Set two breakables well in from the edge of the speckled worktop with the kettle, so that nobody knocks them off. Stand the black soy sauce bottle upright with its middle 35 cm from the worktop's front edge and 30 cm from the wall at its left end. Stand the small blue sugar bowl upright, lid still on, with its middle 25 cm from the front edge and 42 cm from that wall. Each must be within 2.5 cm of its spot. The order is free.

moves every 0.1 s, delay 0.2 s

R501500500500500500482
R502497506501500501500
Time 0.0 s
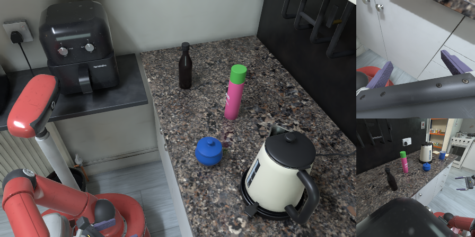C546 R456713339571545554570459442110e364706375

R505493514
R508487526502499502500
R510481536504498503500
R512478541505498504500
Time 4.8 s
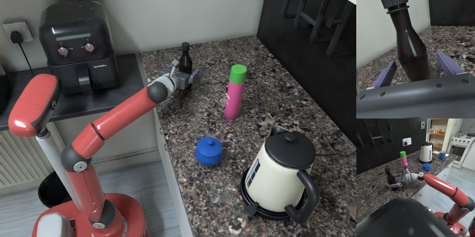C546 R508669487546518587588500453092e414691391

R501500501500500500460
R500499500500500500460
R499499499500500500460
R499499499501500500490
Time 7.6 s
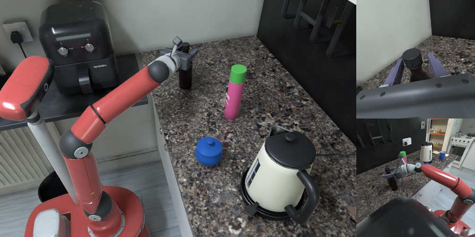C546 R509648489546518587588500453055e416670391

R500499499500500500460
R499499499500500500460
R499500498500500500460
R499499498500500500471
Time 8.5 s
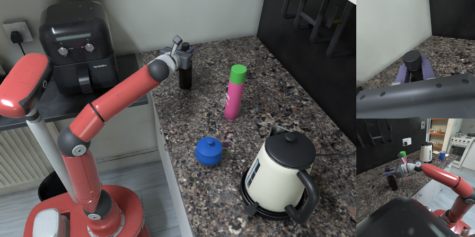C546 R509648489547518587588500453024e416670391

R499499499500500500540
R499499498500500499538
hold
hold
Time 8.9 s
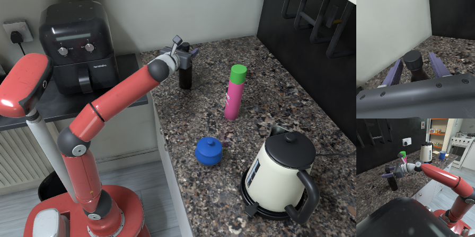C546 R509648489547518587588500453075e416670391

R500500499
R500507499501500500500
R500517499
R499525499501500499500
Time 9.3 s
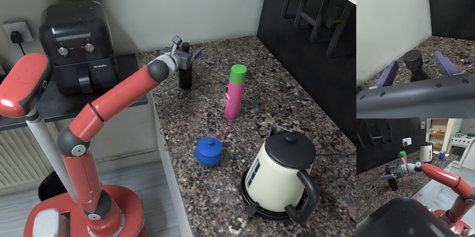C546 R509650489547517587588500453084e415670391

R499531499502500499500
R500529499502500499500
R500525499
R500518498
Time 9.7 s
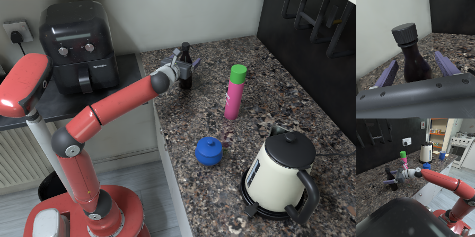C546 R509662489547515587588500453084e411670390

R499512499501500499460
R499506499501500499460
R499502499500500500460
R500500499500500500460
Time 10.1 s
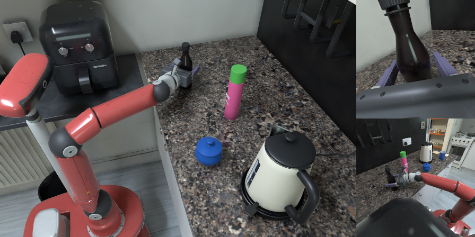C546 R509668489547513587588500453063e409670390

R500500499500500500460
R500500499500500500490
R500500499500500500490
R500500499500500500490
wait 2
R500492499
R500485499
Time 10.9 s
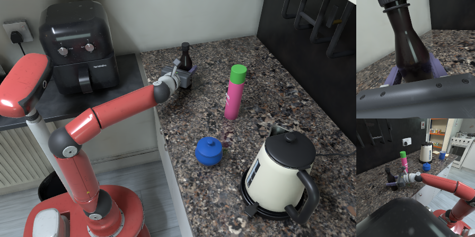C546 R509668489547513587588500453054e409670390

R499481498
R498482498
R498488498
hold
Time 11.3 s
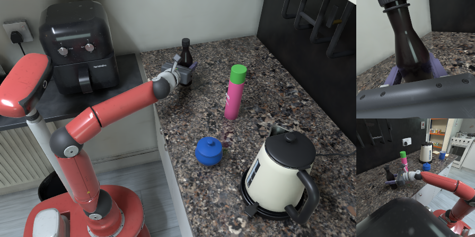C546 R509662489547514587588500453054e410670390

hold
hold
R509494502502501499500
R521491506503503498500
R534490511504506498500
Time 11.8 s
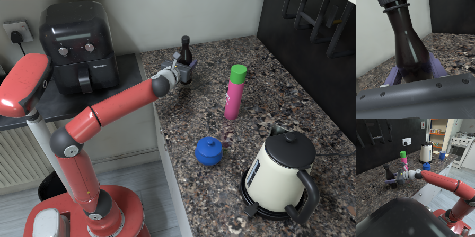C546 R509661489547513587588500452054e412670390

R542489515505508497500
R548494516504509497500
R550499514503510498500
R551503512501510500500
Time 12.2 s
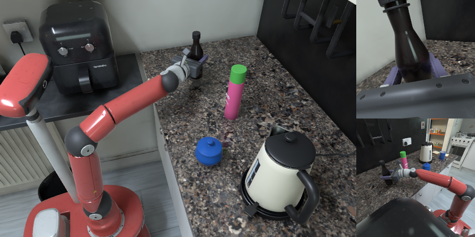C546 R526658495556507583583500444054e429671393

R550506511499509501500
R548510511497510503500
R544511509496510504500
R530511507497508503500
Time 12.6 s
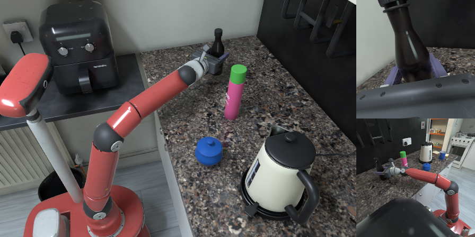C546 R548661501567507574574500433054e445677405

R519512503498506501500
R508510500499503500500e501504513
R502509499
hold
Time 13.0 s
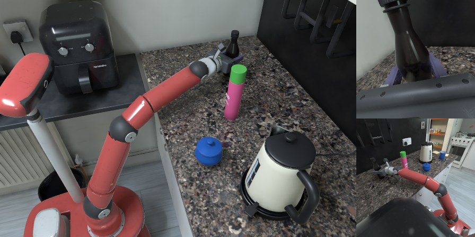C546 R561667504574513566567500426054e450682415

hold
hold
R500500499500500500522
hold
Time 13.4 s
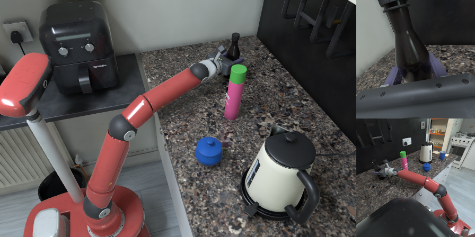C546 R561668504574513566567500426054e449681415

R499499498
R496498496
R491498491
R485498485
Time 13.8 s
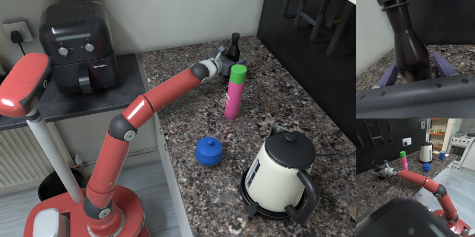C546 R561668504574513566567500426076e449681414

R475496476499500501500
R468494469499500502534
R465492462498501503500
R467492459496502505500
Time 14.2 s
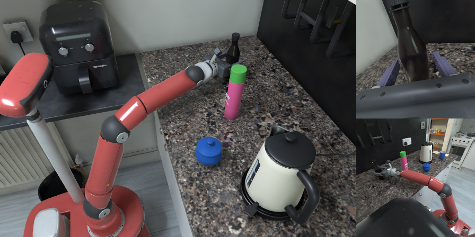C546 R553667496574514566567500426077e438675405

R467492458495502507500
R468493456494502508500
R469493455493503509500
R472493456493504509500
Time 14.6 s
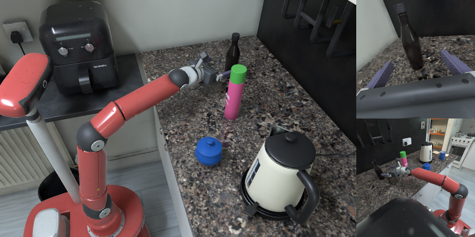C546 R538664479574523563565501424110e423670392

R476494462494505508500e478499486
R480496468495504507500e480500494
R483497471496504506500e482500497
R481496465495505507500e481501497
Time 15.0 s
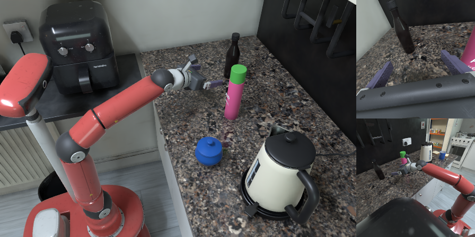C546 R526662461574537556560501420110e413670385

R477495456494506509500e479501497
R476495451494507510500e480502497
R477497449494507510500e483502498
R480498447494508510500e488502498
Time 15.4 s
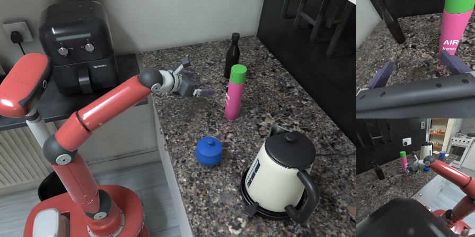C546 R518660445573550547553501415110e404670383

R483499446494508510500e493501498
R487501445494508511500e497500499
R490502444494508510500e501499499
R495503443495508510500
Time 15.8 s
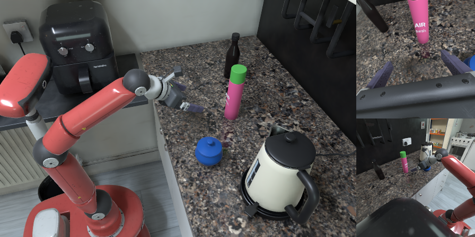C546 R509660422569564534543501410110e399671382

R499505443495507510500
R505508447496506509500
R509509451497506508500
R511510462498504506500
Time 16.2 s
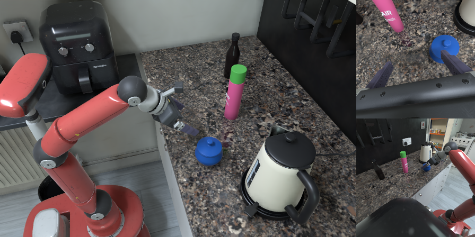C546 R507662399562575521533500406110e403670382

R511511476499502504500
R508508488
hold
hold
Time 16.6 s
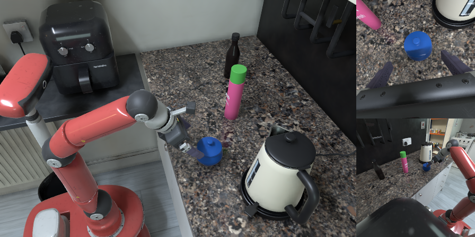C546 R511666385557581517528500404110e408670382

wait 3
R500500500
hold
hold
R506507501
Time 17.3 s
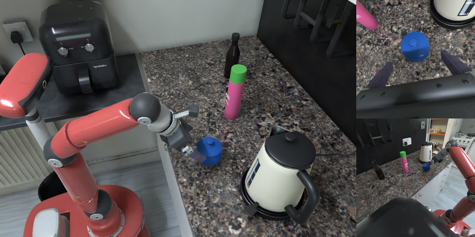C546 R512667385557580517528500404110e408670382

R512516502
R517525504
R520529505
R519528505
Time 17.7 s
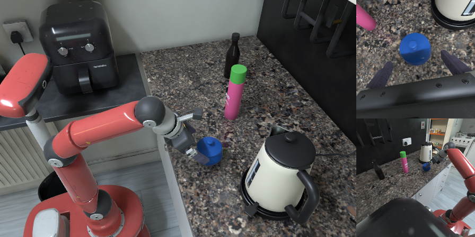C546 R516673386557581517528500404110e408670383

R516522504
R511516503
R507511502500501500460
R504506500500501500460
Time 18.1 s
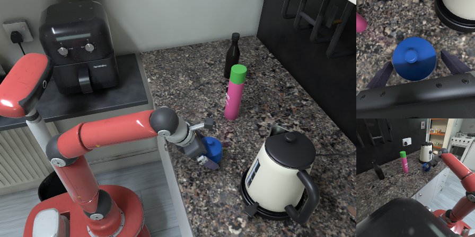C546 R524683388557581517528500404110e410670383

R502502499500500500460
R500500499500500500460
R500500499500500500490
R500500499500500500490
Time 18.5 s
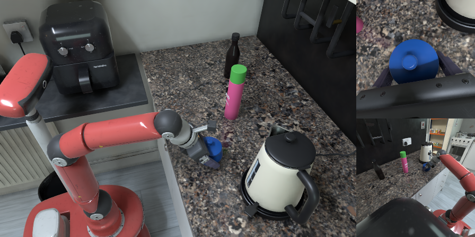C546 R525685388557581516528500404089e411670383

R500500499500500500490
hold
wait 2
R500493499
R500486499
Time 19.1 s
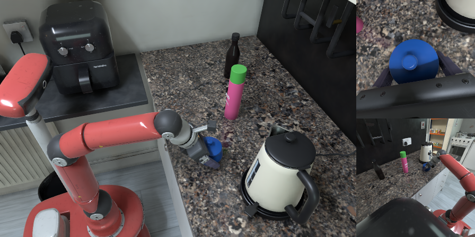C546 R525685388557581516528500404089e411670383

R499482499
R498482499
R499488499
hold
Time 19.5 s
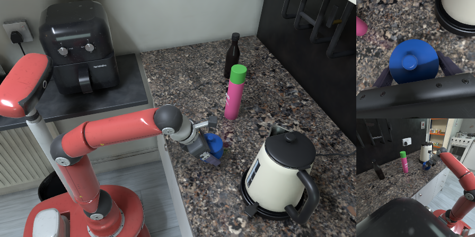C546 R525679388557581516528500404089e414670384

hold
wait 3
R498498499
hold
hold
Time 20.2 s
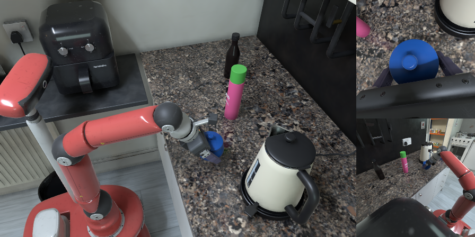C546 R525678388557581516528500404089e414670384

hold
R498496509500500501500
R498492521499499502500
R499489534498497503500
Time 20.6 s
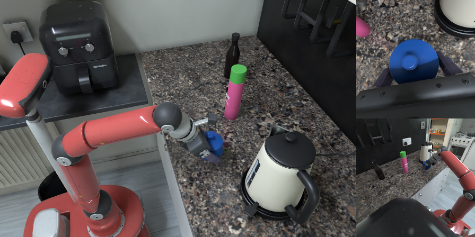C546 R525677389556581516528500404089e414670384

R500488543498496504500
R500489548499494505500
R500491550500491505500
R499495551500490504500
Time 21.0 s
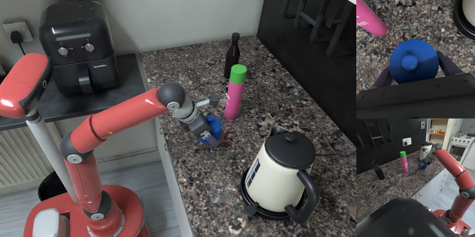C546 R525673407550585517533499406089e422670387

R498498550500491503500
R498499545500492502500e517504516
R498500539501493501500e511503518
R498502539501493500500e508504519
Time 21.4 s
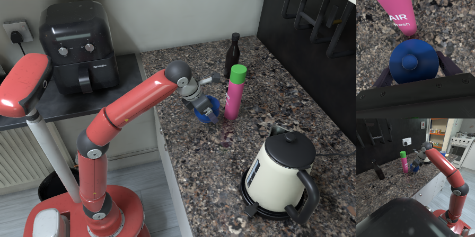C546 R525672429543587523545501411089e432672392

R500504543501494499500e508505522
R504506548501494498500e509507527
R510507549502496497500e511508530
R517508544503498495500e513510530
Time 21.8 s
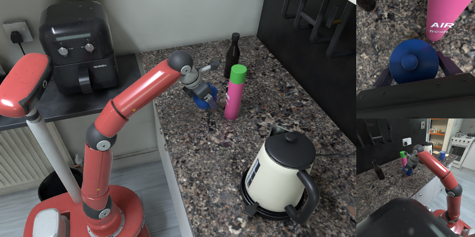C546 R525675448541587528554501416089e436674402

R526509535503500494500e515512526
R529511525503501494500e515511521
R525513513503502495500
R516512504502502497500
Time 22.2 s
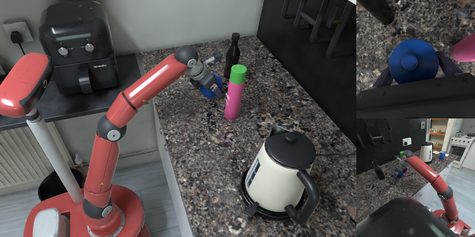C546 R535680465547583531555500416089e442678414

R506509499
R501507498
R499503498
hold
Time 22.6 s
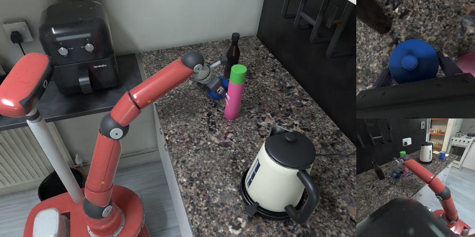C546 R540685467550581531553500415089e442678414

hold
hold
hold
R499500499500500500515
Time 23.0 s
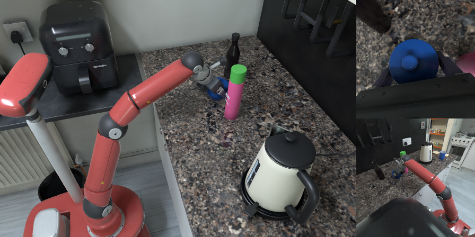C546 R540685466550581531553500415089e441678414

hold
R499498498
R497496497
R494493495
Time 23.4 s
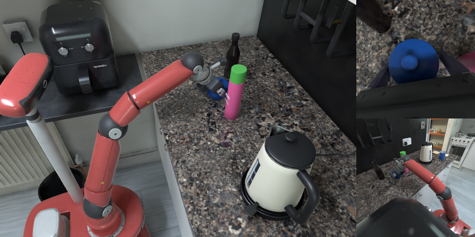C546 R540685466550581531553500415104e441678414

R489489493
R483482489
R477476487e486495495
R474471486502500498500e481494494
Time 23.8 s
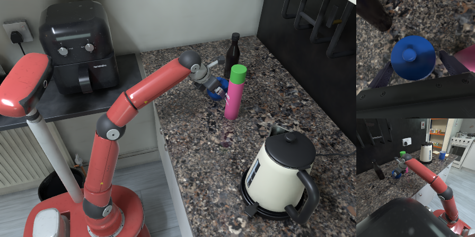C546 R535680464550581531553500415104e439677411

R473470487502500496506e478493492
R475470483502500496500e480494489
R478473482502500497500e484494489
R483478485502500498500e489496492
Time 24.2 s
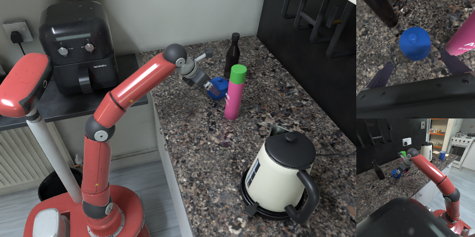C546 R524668458553578534553500415110e430673407

R488484490e493498495
R494492494500500499500e497499498
R498497497
hold
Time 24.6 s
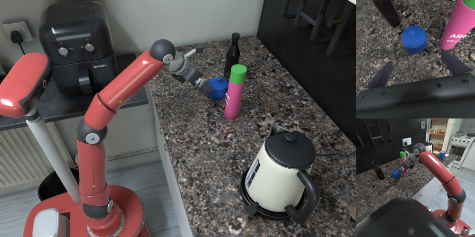C546 R519661453555576535553500415110e426672404

hold
hold
hold
hold
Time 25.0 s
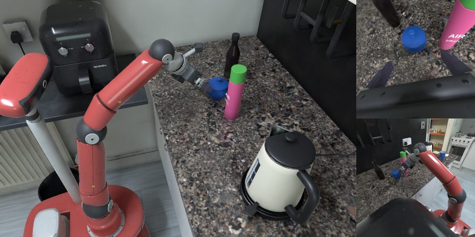C546 R519661453555576535553500415110e426672404

hold
hold
hold
hold
